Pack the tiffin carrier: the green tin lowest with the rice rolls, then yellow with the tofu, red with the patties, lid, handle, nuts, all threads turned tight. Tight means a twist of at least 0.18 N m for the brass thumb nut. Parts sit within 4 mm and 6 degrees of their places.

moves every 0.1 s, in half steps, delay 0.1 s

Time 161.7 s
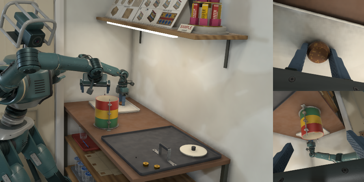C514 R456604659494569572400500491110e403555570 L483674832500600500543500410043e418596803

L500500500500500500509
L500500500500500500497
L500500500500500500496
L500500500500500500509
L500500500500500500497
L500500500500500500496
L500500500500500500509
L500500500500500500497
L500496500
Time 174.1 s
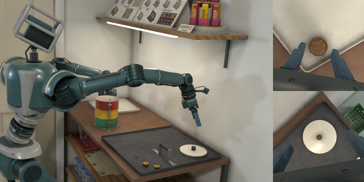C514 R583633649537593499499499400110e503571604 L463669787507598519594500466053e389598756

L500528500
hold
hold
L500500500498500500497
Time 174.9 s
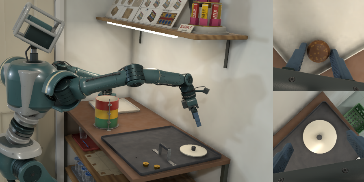C514 R583633649537593499499500400110e503571604 L463674787507598518594500466046e389600755

L500500500500500500497
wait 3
L500500500500500500497
L500500500500500500496
L500500500500500500509
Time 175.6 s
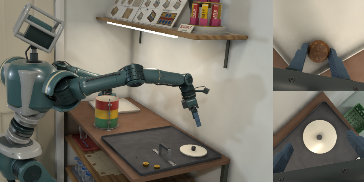C514 R583633649537593499499500400110e503571604 L463674787507598518594500466041e389600755

L500500500500500500497
L500500500500500500496
L500500500500500500509
L500500500500500500497
L500500500500500500496
L500500500500500500509
L500494500
L500468500500500500497
L500438500500500500509
L500410500
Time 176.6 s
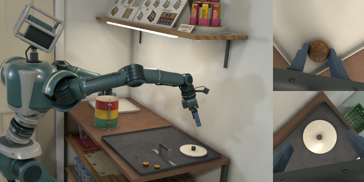C514 R583633649537593499499500400110e503571604 L463669787507598518594499466040e388597756

L500396502
L500390500
L501390496
L501392486
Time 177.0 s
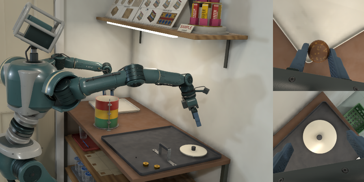C514 R583633649537593499499500400110e503571604 L463647787507598518594499466040e386586757

L505400470500502502500
L510416443501506502500
L511438420500510500500e494454490
L513462404500510500500
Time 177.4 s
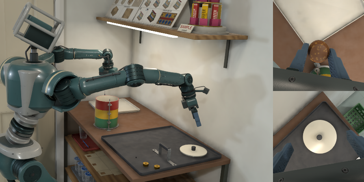C514 R583633649537593499499500400110e503571604 L464627778507598518593500463040e386575755

L515482397500510500500
L518496391500512500500
L516500391498512500500
L515504395498512501500
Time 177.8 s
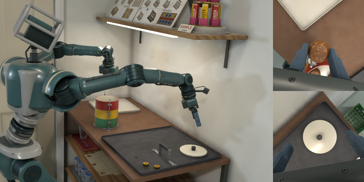C514 R583633649537593499499500400110e503571604 L467623755509598518590500456040e388571752

L513510404500510502500
L510526434500508500500
L506538466
L500530490
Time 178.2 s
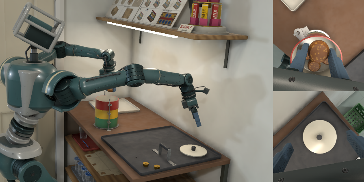C514 R583633649537593499499500400110e503571604 L470627738510598517586500450040e392572749

L500512498
hold
hold
L502524500
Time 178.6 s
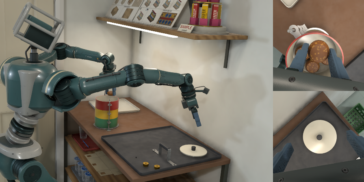C514 R583633649537593499499500400110e503571604 L470630737510598517587500450040e392573749

L502548500
L502562500
L500558500
L500548500
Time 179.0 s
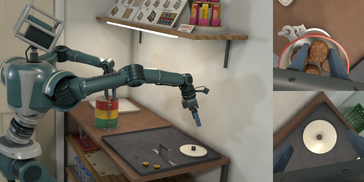C514 R583633649537593499499500400110e503571604 L470641737510598517587500450040e394578750

L500534500500500500510
L500520500500500500508
hold
hold
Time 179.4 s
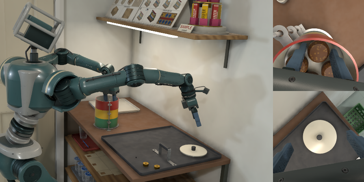C514 R583633649537593499499500400110e503571604 L470646737510598517586500450048e394580751

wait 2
R490490481 L500470500
R478480462 L500438500
R466472444 L500412500
R460470435 L500404500
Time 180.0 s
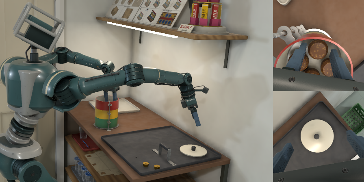C514 R580630644537593499499499400110e501568595 L470638737510598517586500450048e393575750

R459468430 L500418500
R461468433e474516413 L500440500
R468474447e478522431 L500468498
R478482464
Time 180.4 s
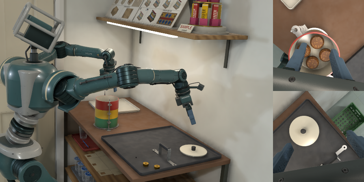C514 R571623629537593499499500400110e495571577 L470622737510598517587500450048e392569748

R490492481
hold
R500500498500500500500 L500500500
hold
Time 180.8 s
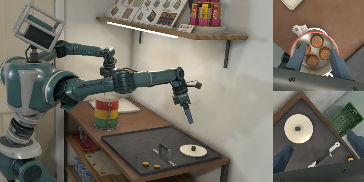C514 R569621626537593499499499400110e494572574 L470621737510598517587500450048e392569748

hold
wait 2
R499498494500502500500
R502496484500504500500
R504494476500504500500
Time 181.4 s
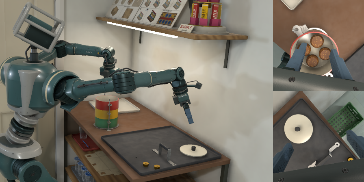C514 R569621624537593499498500400110e494572573 L470621737510598517587500450048e392569748

R503494470500506498500e491500485
R505494464500506498500e488502481
R504494460500508498500e489508479
R503498453500510500500e489514477 L500500500
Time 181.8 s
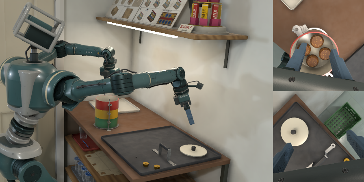C514 R570619617538592498494500400110e492573569 L470621737510598517587500450048e392569748

R502500451500510500500e488518474
R499502452502508500500e488518474
R497506452502508500500e488520474
R497512454501510502500e489526477
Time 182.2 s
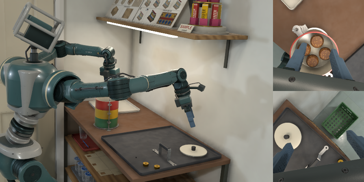C514 R570619607538592496487501401110e489578564 L470621737510598517587500450048e392569748

R495516462501508502500e494530482
R494520468503508505500e494530484
R494522476503506505500e495534486
R494524484503504505500e500540492
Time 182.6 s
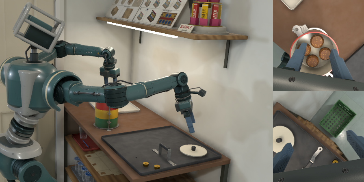C514 R569623598535593496481503402110e487585560 L470621737510598517587500450048e392569748

R495524495503502505500e501536496
R495524505503500505500e506536499
R495522513501498504500e507536506
R496518524501496502500e510536511
